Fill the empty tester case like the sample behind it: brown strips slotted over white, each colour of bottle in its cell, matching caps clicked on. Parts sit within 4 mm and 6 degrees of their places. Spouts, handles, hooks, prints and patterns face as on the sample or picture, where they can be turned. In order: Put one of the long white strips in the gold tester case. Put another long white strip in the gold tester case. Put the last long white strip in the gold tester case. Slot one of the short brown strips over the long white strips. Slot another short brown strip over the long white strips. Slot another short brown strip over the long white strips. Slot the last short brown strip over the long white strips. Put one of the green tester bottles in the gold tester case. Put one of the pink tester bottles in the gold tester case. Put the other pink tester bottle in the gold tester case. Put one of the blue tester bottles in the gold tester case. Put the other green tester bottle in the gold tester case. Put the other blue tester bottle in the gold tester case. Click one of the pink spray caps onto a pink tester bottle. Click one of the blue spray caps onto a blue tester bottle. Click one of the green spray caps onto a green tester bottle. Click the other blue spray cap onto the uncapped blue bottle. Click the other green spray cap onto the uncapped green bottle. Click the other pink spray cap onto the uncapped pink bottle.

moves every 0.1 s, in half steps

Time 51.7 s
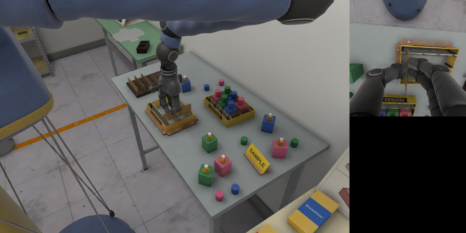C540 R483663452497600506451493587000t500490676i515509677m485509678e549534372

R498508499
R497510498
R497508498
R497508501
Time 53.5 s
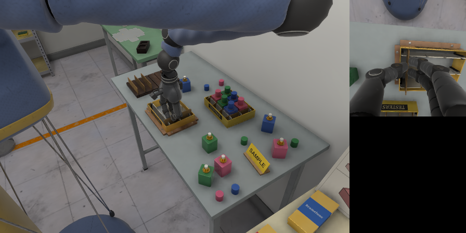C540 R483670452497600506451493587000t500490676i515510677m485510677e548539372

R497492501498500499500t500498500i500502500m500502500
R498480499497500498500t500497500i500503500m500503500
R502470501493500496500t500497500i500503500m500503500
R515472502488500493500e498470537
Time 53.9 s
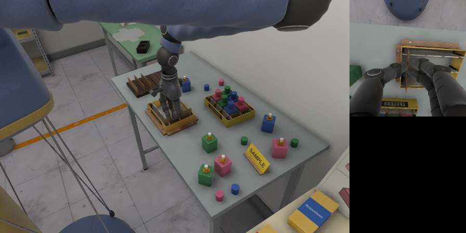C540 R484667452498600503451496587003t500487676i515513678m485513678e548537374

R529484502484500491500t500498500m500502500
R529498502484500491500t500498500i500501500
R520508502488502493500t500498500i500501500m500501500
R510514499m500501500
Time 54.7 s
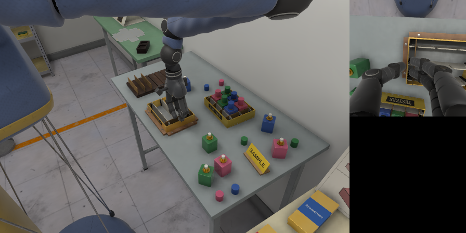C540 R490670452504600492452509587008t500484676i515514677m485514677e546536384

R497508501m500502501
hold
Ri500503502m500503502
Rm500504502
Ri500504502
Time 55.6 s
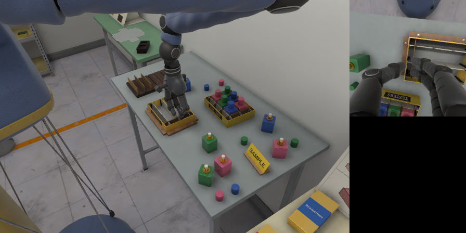C540 R490665454505600494445508583011t500483676i515517679m485518679e546533385

R475452545502470501500i500499499m500499499
R468466558501466503500m500498499
R464480565503464504500
R462490568503464504500e479496559
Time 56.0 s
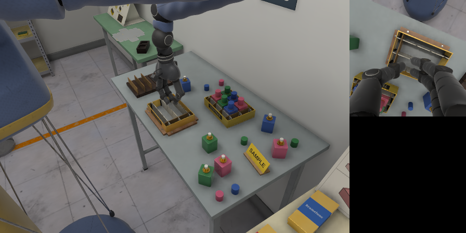C540 R483659467504600496425506566010t500483676i515516678m485516678e544529395

R463494566503464502500e479492559
R463496566503464502500
R462496568503464504500
R462496568503464504500
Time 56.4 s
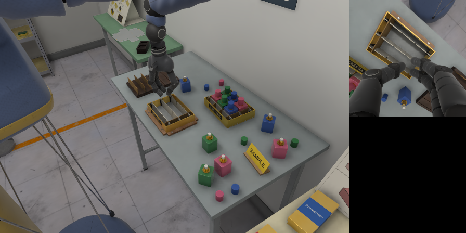C540 R475659482502600498409503542010t500483676i515516678m485516678e538528409

R463498566501464503500
R464498569501464503500
R464498569503464504500e471494552
R463498566503466504500
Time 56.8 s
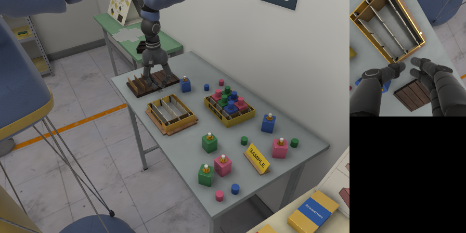C540 R468659498500600499401500515010t500483676i515516678m485516678e531527422

R463496566503466504500
R462498568501464503500
R462498568501464503500
R462500568501464503500e455496557
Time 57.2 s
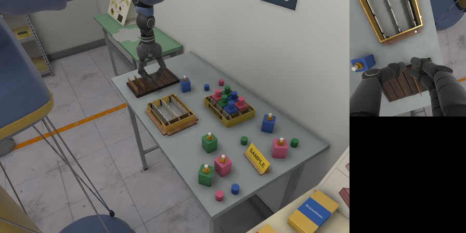C540 R460659513497600499401497487010t500483676i515516678m485516678e522527435

R463504566501464503500e452498558
R463510566501464503500e451502555
R465520563500466504500e450510553
R472528551501468503500
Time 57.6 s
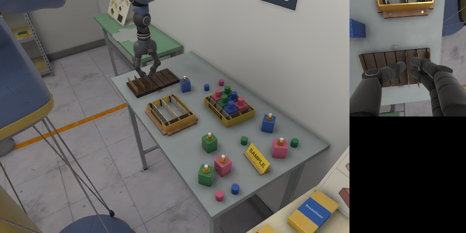C540 R453662528495600497408494461010t500483676i515516678m485516678e511526448

R481538535501472503500
R489538517502482501500
R495534504
R498526499
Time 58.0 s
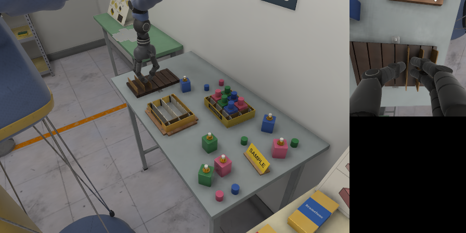C540 R451671531495600497413494451010t500483676i515516678m485516678e505531453

R497520498500500500500
hold
R497502501
hold
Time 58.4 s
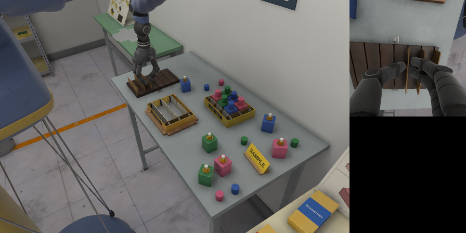C540 R451673531494600497413493451010t500483676i515516678m485516678e504533454

hold
R498496499t500504500i500496500m500496500
R497494501i500495500m500495500
Rt500504500m500495500
R496498500t500504500i500495500m500495500
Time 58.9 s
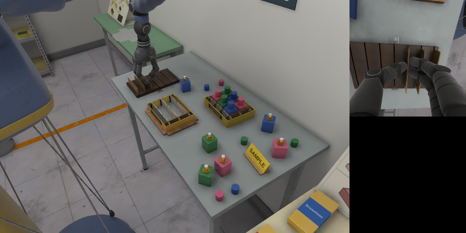C540 R451673531494600497413493451002t500487676i515512678m485512678e504533454

Rt500504500i500495500m500495500
Rt500501500i500499500m500499500
R498494499t500507496i500495497m500495497
R498476499500504500500t500514493i500490495m500490495
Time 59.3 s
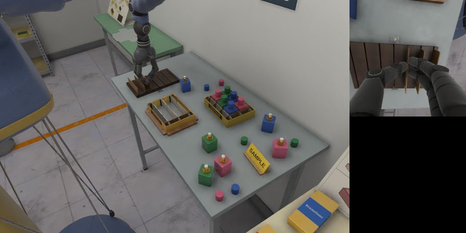C540 R451672531494600497413493451000t500488677i515510678m485510678e504533454

R499454497500510500500t500518490i500486493m500486493
R501440489500520500500i500487494e518470487
R506436481500532500500t500517492m500486494
R511442467500538500500
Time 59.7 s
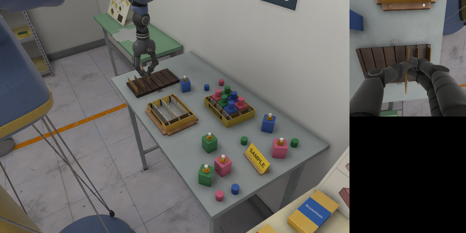C540 R452661529494600498406494465000t500490675i515509677m485509677e510526449

R516454454498538499500i500487494
R519464444498536499500
R520476438499536502500
R521486436499538502500
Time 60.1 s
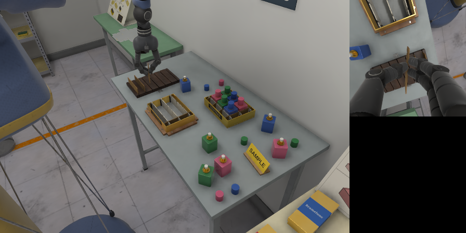C540 R456653517494600500400494493000t500490676i515509677m485509677e521525437

R522494435498538499500e544504442
R522498435498536499500
R522496435497536501500
R522496435499536502500
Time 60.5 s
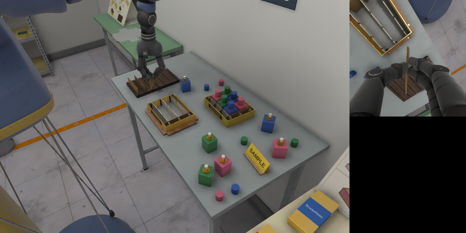C540 R462652502494600502403494522000t500490676i515509677m485509677e530527424

R522498435500536500500
R522498435498538499500
R524498436498538499500e531506435
R522500435500536500500e531502432
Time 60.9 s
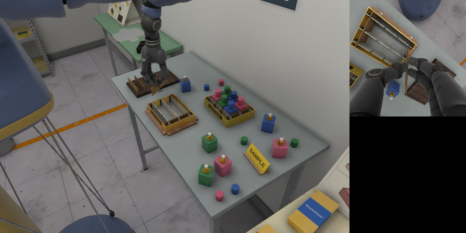C540 R468652488495600503413494549000t500490676i515509677m485509677e538529409

R522500435499536502500
R523504433497536501500
R522506435498536499500
R520512438500538500500
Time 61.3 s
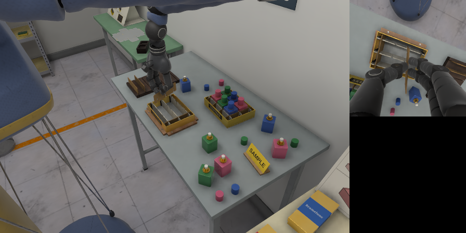C540 R473653473495600505431493572000t500490676i515509677m485509677e544531394

R520520443500536500500
R514528458498530499500
R506530476498524499500e505518475
R500518491500514500500
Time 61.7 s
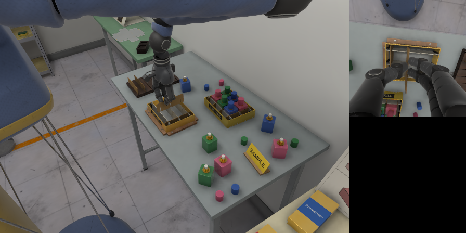C540 R477659463497600506450493586000t500490676i515509677m485509677e546535384

hold
R498498499
R498498499
hold
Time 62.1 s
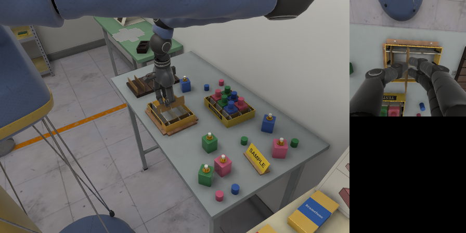C540 R477660463496600506451493587000t500490676i515509677m485509677e546536383

hold
R497500501
R497504501
R499508502502500501500
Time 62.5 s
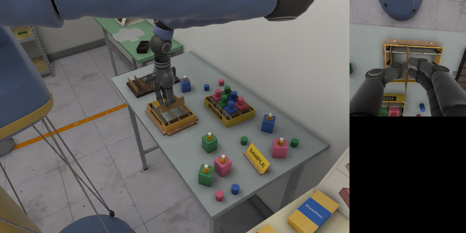C540 R477661463496600506451493587000t500490676i515509677m485509677e546536383

R500508500
R500508500504500500500
R499508502
R498508499
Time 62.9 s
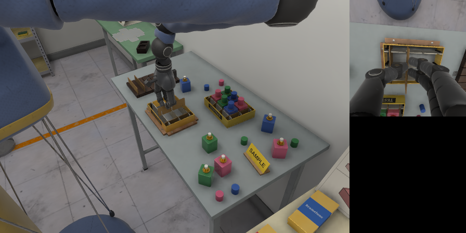C540 R478664463496600508451491587000t500490676i515509677m485509677e546538381

R496508500
R496510500
R496510500
R497510498
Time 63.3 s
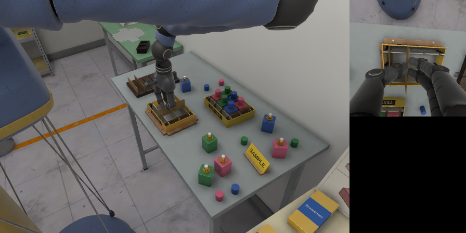C540 R478666463496600508451491587000t500490675i515509677m485509677e546540381

R498512499
R498514499
R497516501
R498516499
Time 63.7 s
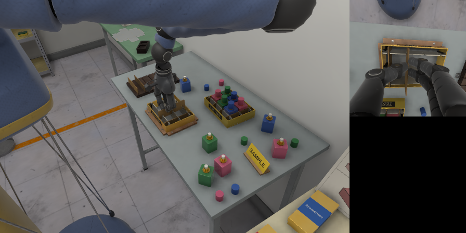C540 R477668463496600508451491587000t500490675i515509677m485509677e546542381

R500516500
R500516500
R498518499
R497514498
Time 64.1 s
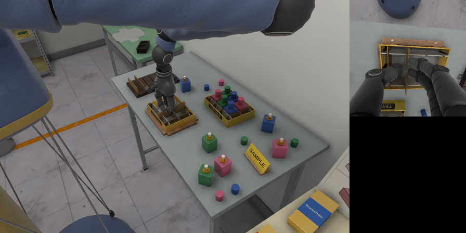C540 R478670463496600508451491587000t500490675i515509677m485509677e545543381

hold
R497504498499500502500
hold
Rt500515493
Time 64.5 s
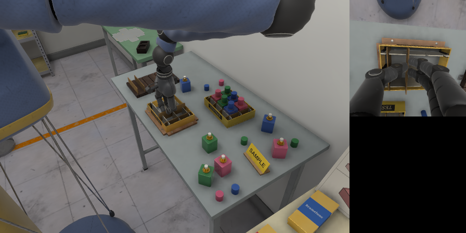C540 R478671463496600508451491587000t500490676i515509677m485509677e545544380

R497500501t500508497i500494498m500494498
R497498501t500499500i500501500m500500501
R497496501t500498500i500502500m500502500
R497494501t500497500i500503500m500503500
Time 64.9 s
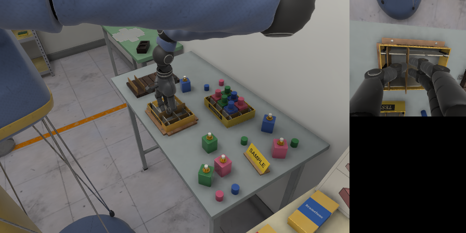C540 R478670463495600508451491587001t500488676i515511678m485511678e545544380

R497486501497500498500t500497499i500503499m500503499e501486510
R498472499493500496500i500502500e501472523
R509470500488500493500t500498500i500502500m500502500
R522480501483500490500t500498501i500502501m500502501
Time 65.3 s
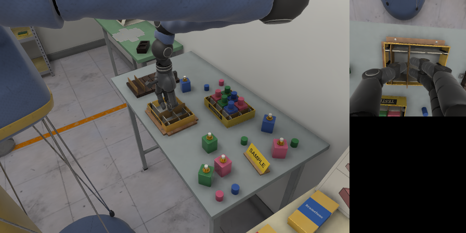C540 R480666463499600502451498587005t500485675i515513677m485513677e545539386

R527494501483500490500m500502501
R522504501486500492500e488480546
R513512498490500492500i500501500e491476541
R504516497t500499500m500501500e493488526
